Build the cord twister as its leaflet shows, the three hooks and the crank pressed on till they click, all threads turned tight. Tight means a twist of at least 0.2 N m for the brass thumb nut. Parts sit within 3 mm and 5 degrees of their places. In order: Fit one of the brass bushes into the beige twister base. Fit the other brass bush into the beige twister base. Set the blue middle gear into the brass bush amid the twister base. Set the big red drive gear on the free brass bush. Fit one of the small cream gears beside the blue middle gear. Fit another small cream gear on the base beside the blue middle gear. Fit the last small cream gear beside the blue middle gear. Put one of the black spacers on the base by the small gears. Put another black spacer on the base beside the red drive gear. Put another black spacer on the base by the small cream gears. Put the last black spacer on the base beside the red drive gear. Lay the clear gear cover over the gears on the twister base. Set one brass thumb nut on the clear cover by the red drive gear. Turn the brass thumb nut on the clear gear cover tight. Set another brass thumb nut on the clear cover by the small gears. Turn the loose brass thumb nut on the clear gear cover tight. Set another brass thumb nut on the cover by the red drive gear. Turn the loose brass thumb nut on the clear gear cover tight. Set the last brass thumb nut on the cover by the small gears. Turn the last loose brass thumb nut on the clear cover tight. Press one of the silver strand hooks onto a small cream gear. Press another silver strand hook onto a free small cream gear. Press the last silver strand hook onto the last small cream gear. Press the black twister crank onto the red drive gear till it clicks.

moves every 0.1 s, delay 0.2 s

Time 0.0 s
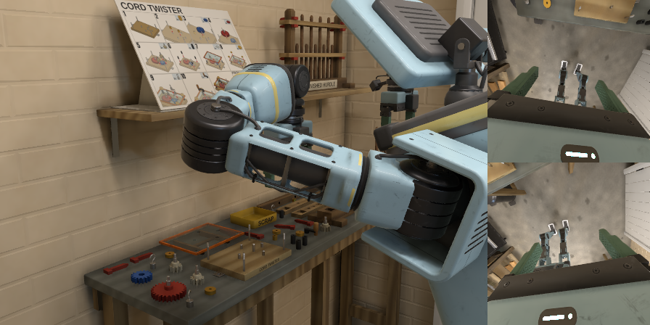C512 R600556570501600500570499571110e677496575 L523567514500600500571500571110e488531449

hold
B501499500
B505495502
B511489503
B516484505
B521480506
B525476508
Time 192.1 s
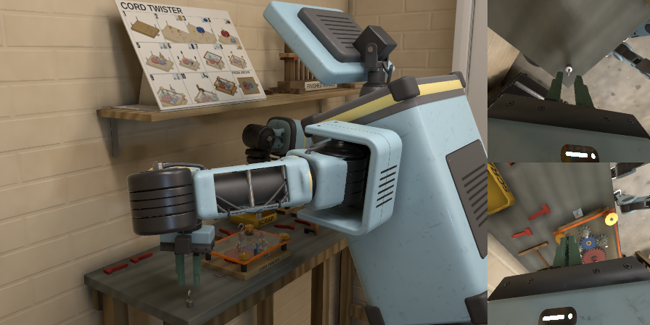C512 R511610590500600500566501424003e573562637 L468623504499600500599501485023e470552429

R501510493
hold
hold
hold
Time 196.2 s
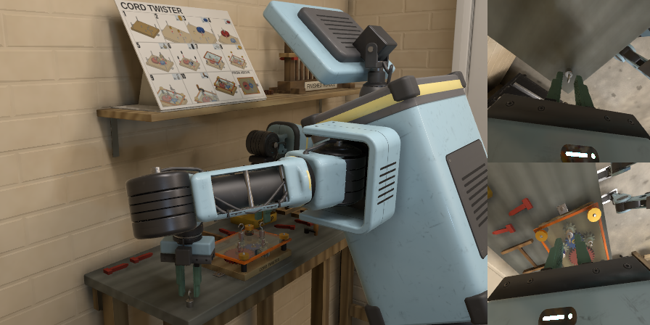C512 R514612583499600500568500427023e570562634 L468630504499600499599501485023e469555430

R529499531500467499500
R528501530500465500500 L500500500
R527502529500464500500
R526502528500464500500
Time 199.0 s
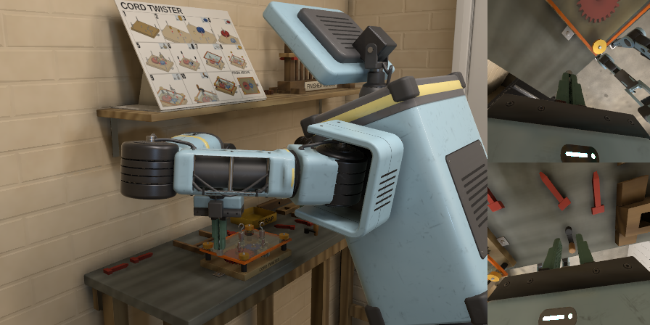C512 R550623621500600499565501576028e620564652 L486610530499600499599501485003e460546456

L533497546
L533498546
L532501544e514499555
L529506539e516501548
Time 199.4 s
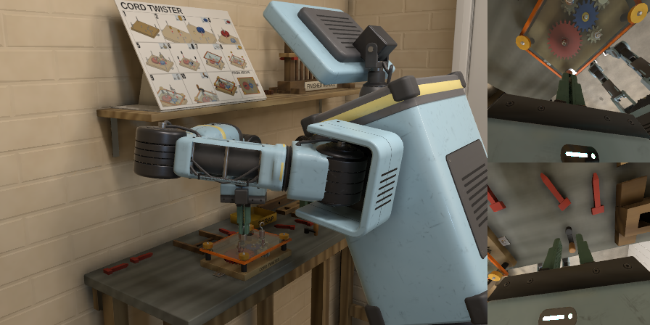C512 R550623621500600499565501576028e620564652 L500609551499600499599501485003e460544483

L519511527
L510513514
L503509505
hold
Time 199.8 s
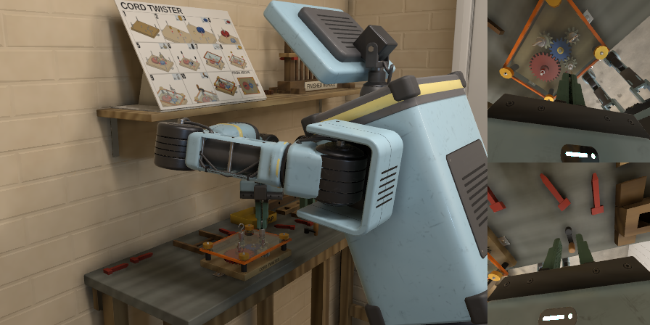C512 R550623621500600499565501576028e620564652 L511612566499600499599501485003e466545504

hold
hold
L500503500
L500506500
L500508500
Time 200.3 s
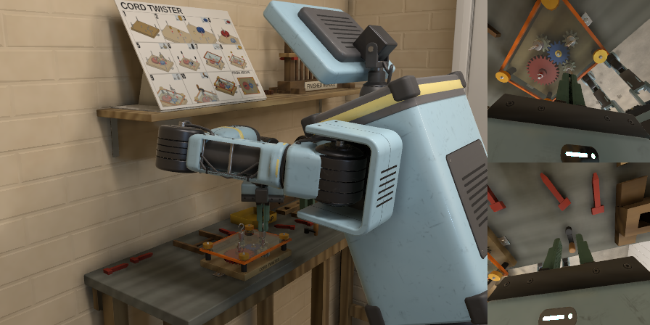C512 R550623621500600499565501576028e620564652 L511614566499600500599501485003e467547505

L500507500
L500505499
hold
hold
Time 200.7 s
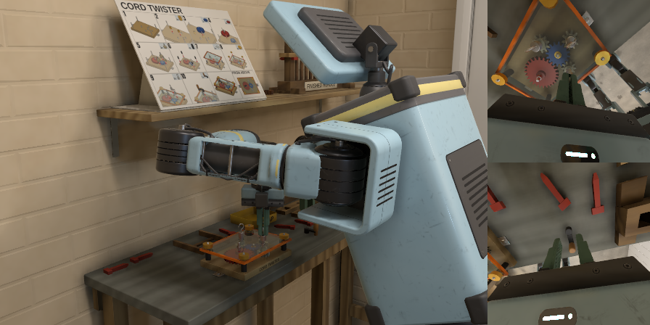C512 R550623621500600499565501576028e620564652 L511617566499600500599501485003e467548506

hold
L500505500
L500511500
L500513500
L500516500
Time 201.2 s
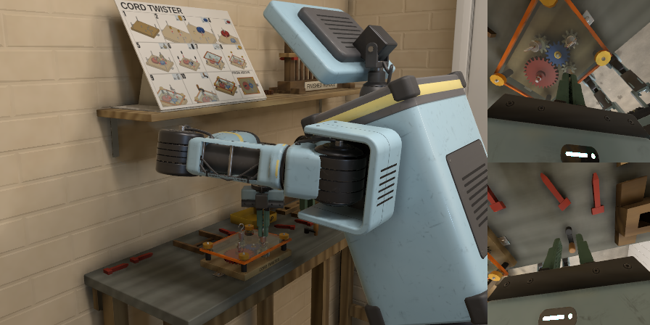C512 R550623621500600499565501576028e620564652 L511618566499600500599501485003e467549506

L500517500
hold
hold
hold
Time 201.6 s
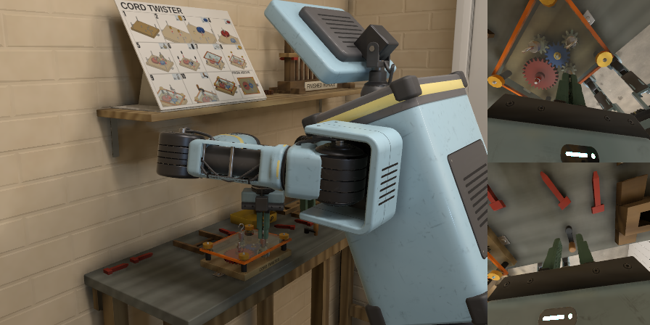C512 R550623621500600499565501576028e620564652 L511619566499600501599501485004e467550506

L500510500
L500505500
L500499500
L500495500
L500494500e501493501
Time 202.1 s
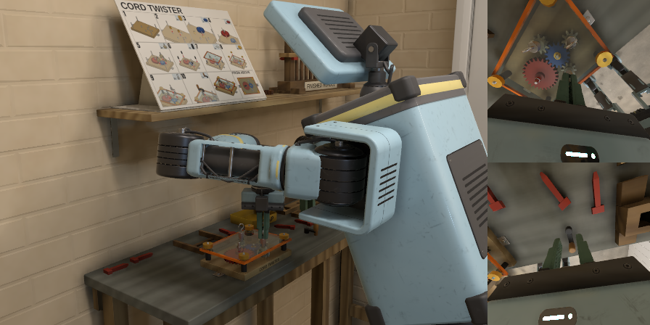C512 R550623621500600499565501576028e620564652 L511619566499600500599501485003e467550506

hold
R500500500
hold
hold
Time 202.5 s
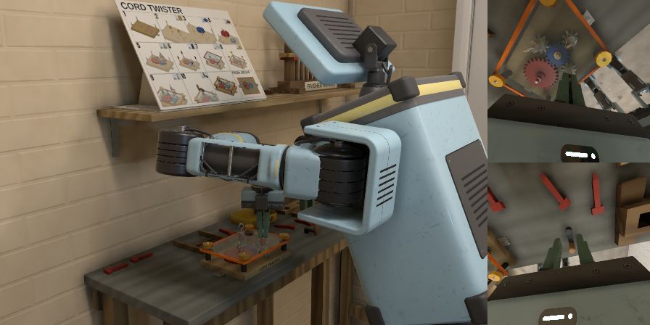C512 R550623621500600499565501576028e620564652 L511618566499600500599501485003e467549506

L500499500
L500502500500500500520
hold
L500502499
hold
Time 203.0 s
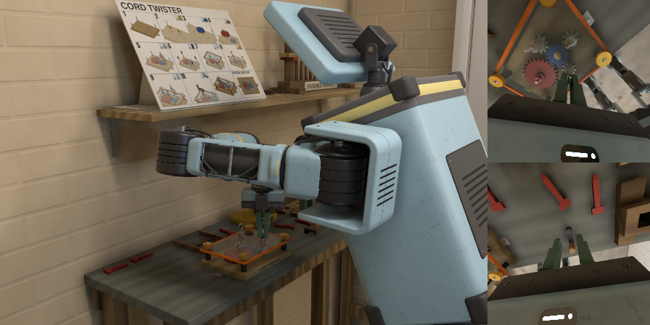C512 R549623621500600499565501576028e620564652 L511618566499600500599501485014e467549506

R500502500 L500499500
R500509500 L500488500
R500517500 L499477499
R500523500 L494475492499497500500
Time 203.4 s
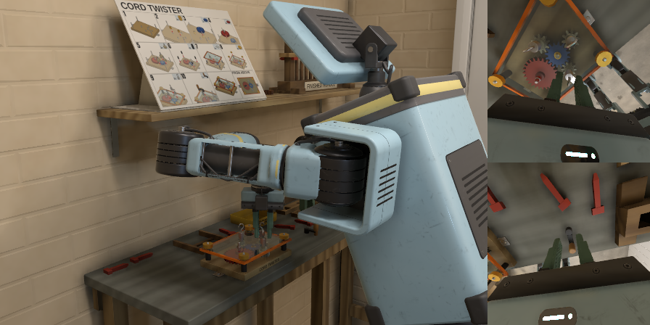C512 R549624621500600499565501576028e620564652 L511618566500600500599501485023e467549506

R500524500 L487478484499494500500
R500518500 L476486471500488500500e487489462
R500511499500500500472 L467493460500483500500
R500505499 L464498455500480500500
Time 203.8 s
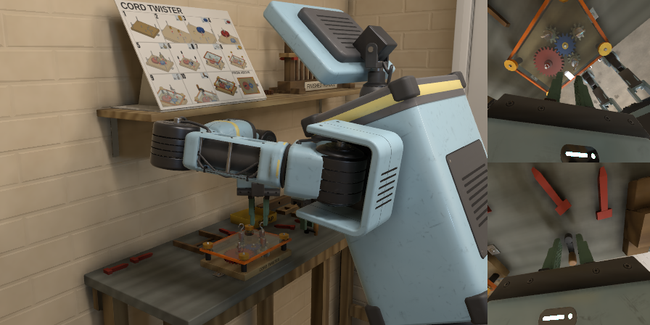C512 R550633621500600499565501576028e620568651 L507607561499600500600501492023e465544500

L464501455500478500500
L464502455500476500500e496503439
L463502455499477500500e501502440
L463501455499479500500e506502441
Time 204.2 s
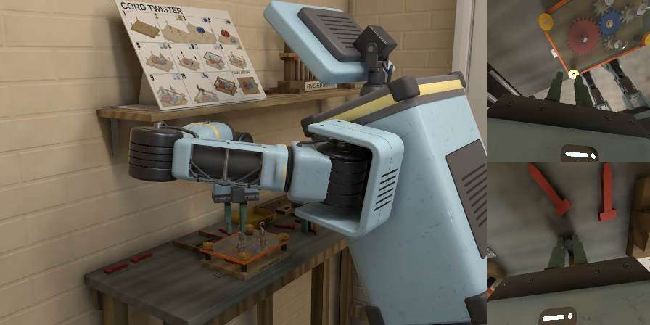C512 R550635621500600499565501576015e620569651 L492607541499600500597500524023e460543475

L464500457499481500500
L472500465500487500500
L481501476500493500500
L490501488499497500500
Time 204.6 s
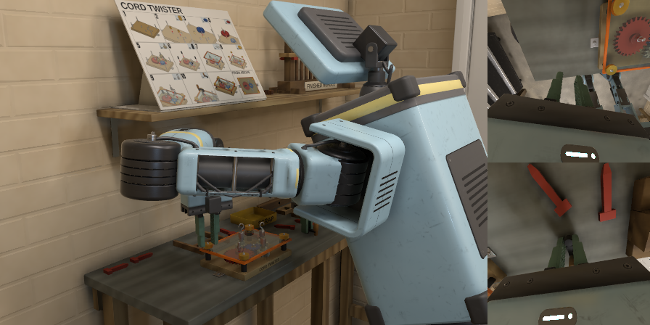C512 R550635621500600499565501576015e620569651 L476607521500600500585500553023e462545449

hold
hold
L500500501500500501500
hold
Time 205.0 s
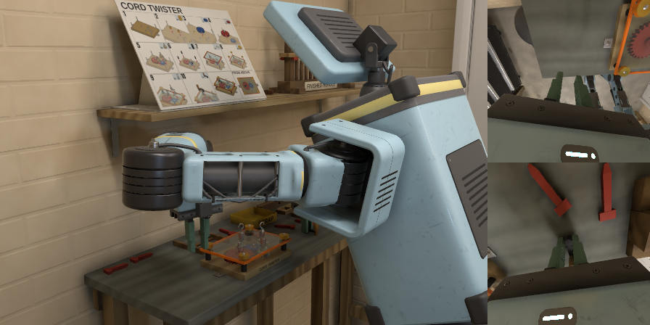C512 R550635621500600499565501576015e620569651 L473607517500600499583500556023e465546441

L500500500
R499498500
R499488500
R500476500
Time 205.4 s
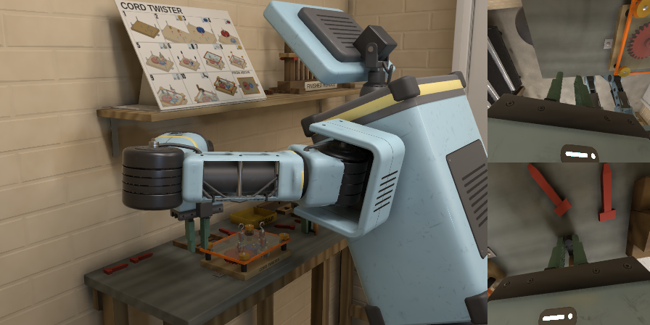C512 R550635621500600499565501576015e620569651 L473607517499600499583501556023e465546441

R498463497
R494454493
R488456487
R482464480e472484500
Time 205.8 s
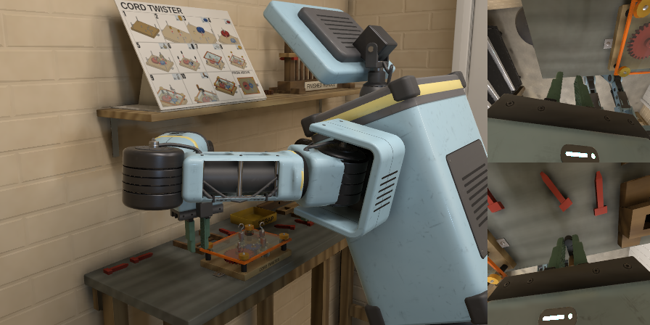C512 R549623620500600499565501576015e619566651 L473607517499600499583501556023e465546441

R475477472e462489497
R470488467e454495493
R465495462
R463499459
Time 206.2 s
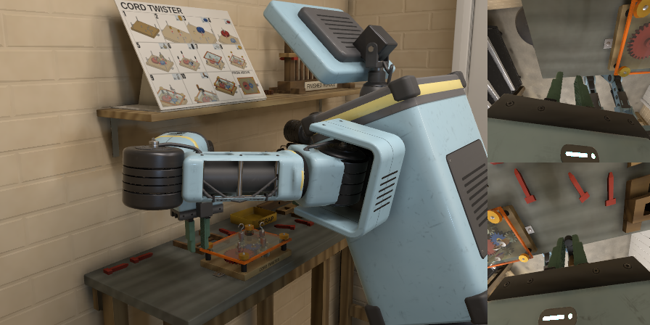C512 R540609610500600499565500576015e607559651 L473607517499600499583501556023e465546441

R462500458
R462500457
R462500457
R462500457
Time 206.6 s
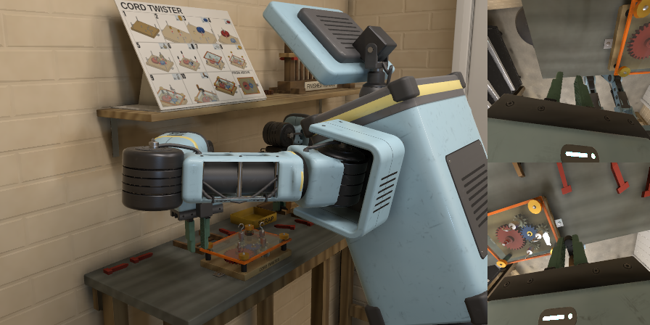C512 R524609592501600499565500576015e584560644 L473607517499600499583501556023e464546441

R462501457
R462503458
R466510463
R472517469
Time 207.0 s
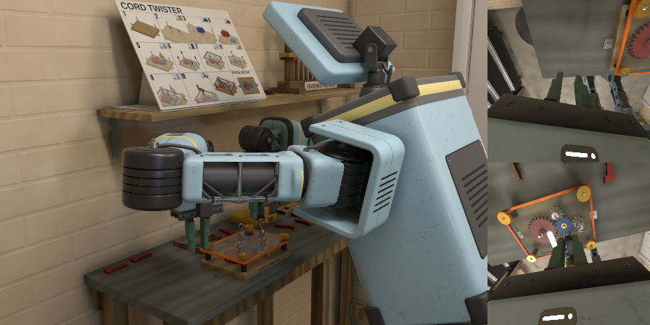C512 R507609573501600500565500576015e563560629 L473607517499600499583501556023e464546441

R483520481
R492518493
R498511500
hold
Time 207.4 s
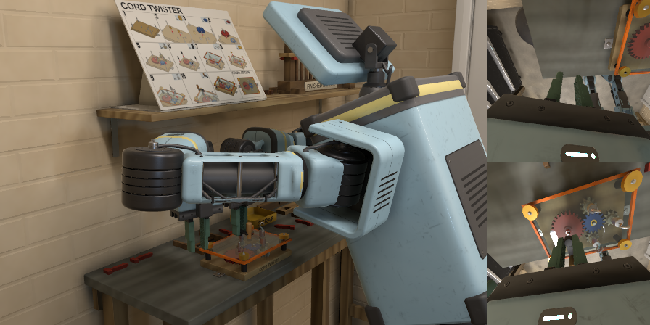C512 R497616562500600500565500576015e552562615 L473607517499600499583501556023e464546441

R500500500
hold
hold
R501503500
R501506499
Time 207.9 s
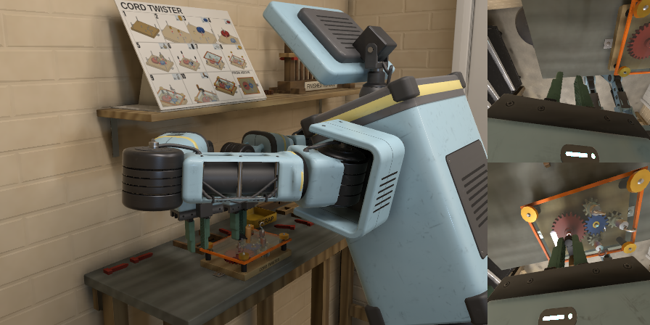C512 R496618562500600499565500576015e552564615 L473607517499600499583501556023e464546441

R500508500
R500507500
R500505500
hold
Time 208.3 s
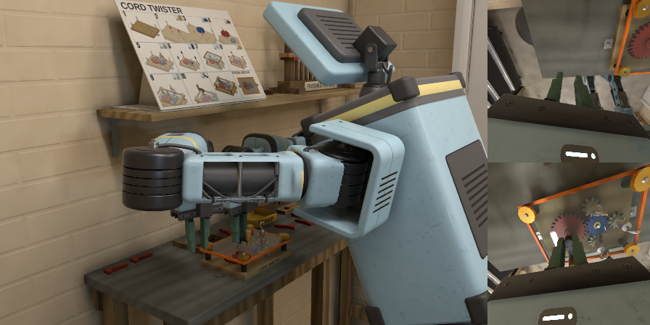C512 R496620562500600499565501576015e552565615 L473607517499600499583501556023e464546441

hold
R500504501
R501503503
R500502503
R498500502
R497500501
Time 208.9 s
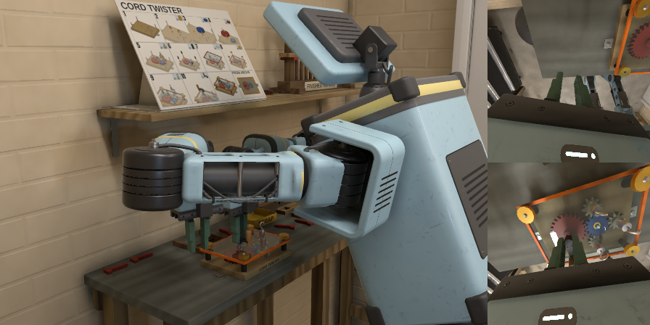C512 R497620562500600499565501576015e552565615 L473607517499600499583501556023e464547441

hold
R498500499
R498500498
R500500498
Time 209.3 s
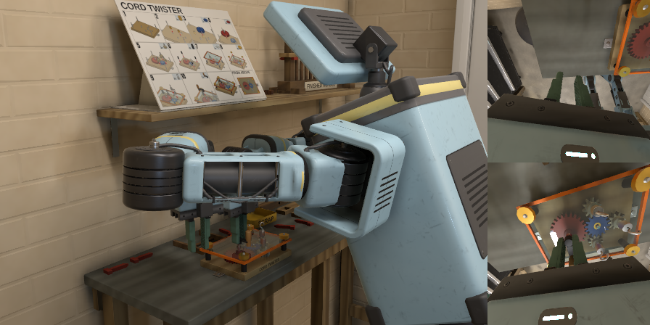C512 R496620562501600499565500576015e552565614 L473607517499600499583501556023e465546441

R501500498
R501500500
R502500501
R501500502
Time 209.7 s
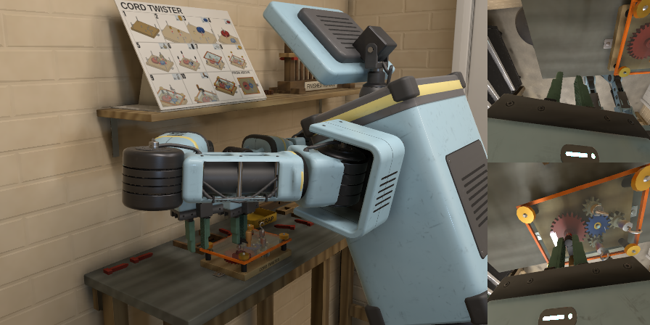C512 R497620561500600500565500576015e552565614 L473607517499600499583501556023e464546441

R500500502
hold
R500500502
hold
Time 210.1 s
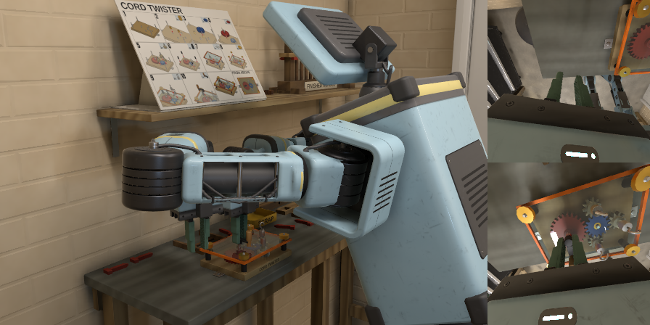C512 R497620562500600499565501576015e552565615 L473607517499600499583501556023e464546441

hold
R500506502
R500512501
R500515501
R500516501
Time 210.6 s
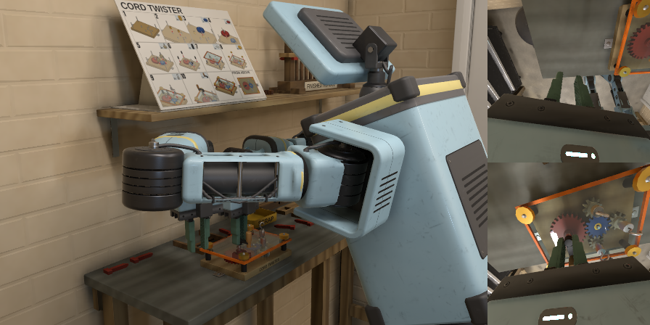C512 R497622562500600499565501576015e552566615 L473607517499600500583501556023e465546441

R500517501
hold
hold
hold
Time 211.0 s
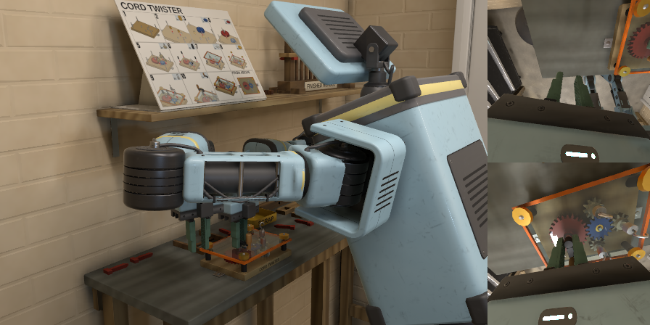C512 R497624562500600500565501576016e552567614 L473607517499600499583501556023e465546441

R500502501
R500495501
R500494501
R500495501
hold
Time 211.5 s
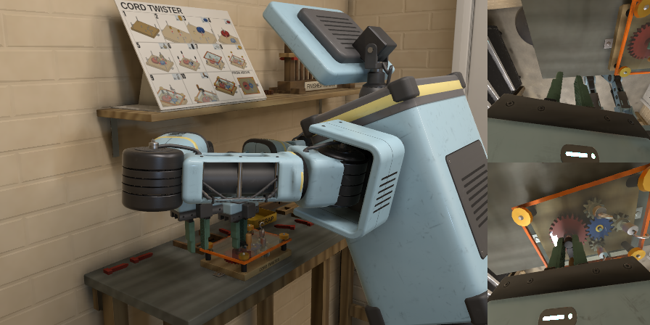C512 R497623562500600499565501576015e552567615 L472608517499600499583501556023e464547441

hold
R500499500
R500502500501500500513
hold
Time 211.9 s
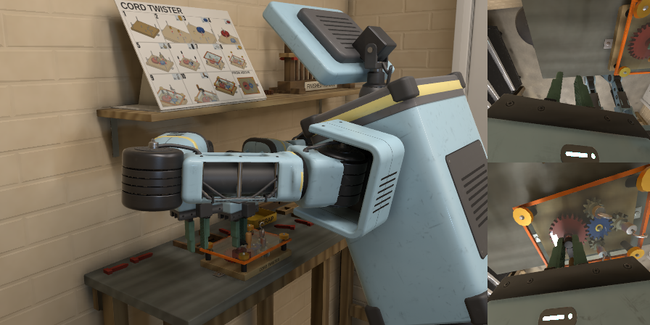C512 R497623562500600499565501576015e552567615 L473607517499600500583501556023e464546441

hold
hold
R500498500
R500487500
R501474501
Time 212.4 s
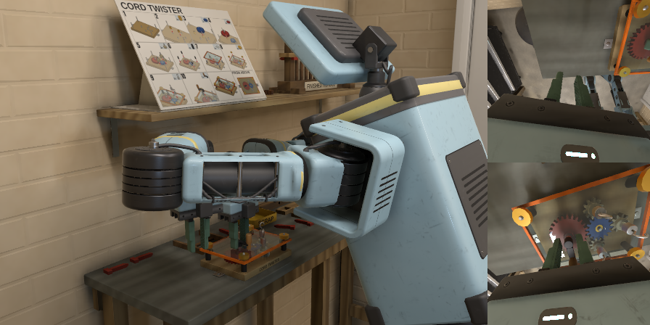C512 R497624562500600500565500576028e552567614 L473607517499600499583501556023e465546441

R504467502
R510467504
R525471510
R539477516500500500532
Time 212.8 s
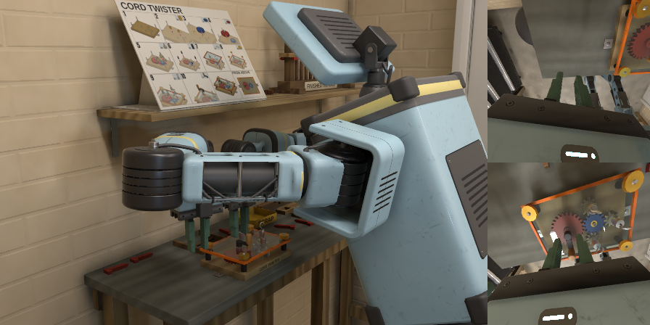C512 R497614562500600500565500576028e552562616 L473607517499600499583501556023e464546441

R550483520
R556486522
R557487523
R555487522
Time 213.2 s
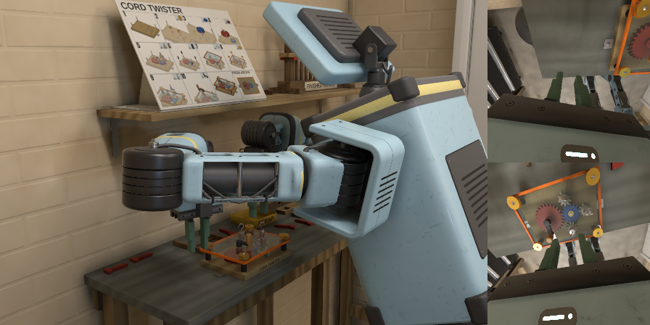C512 R513603568499600500565501576043e561557627 L473607517499600500583501556023e464546441

R545490517e535494523
R532494512e526494515
R516497506
R505500502
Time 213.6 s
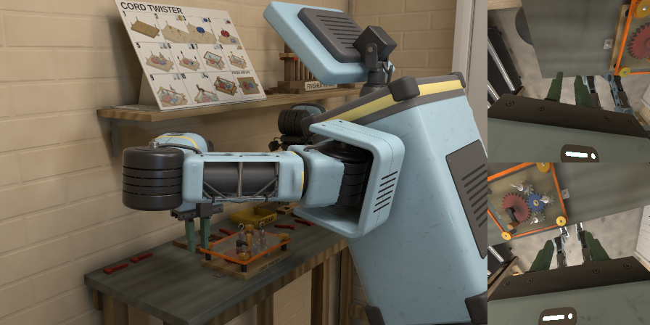C512 R536597577499600500565501576060e578555640 L473607517499600500583501556023e465546441

hold
hold
hold
hold
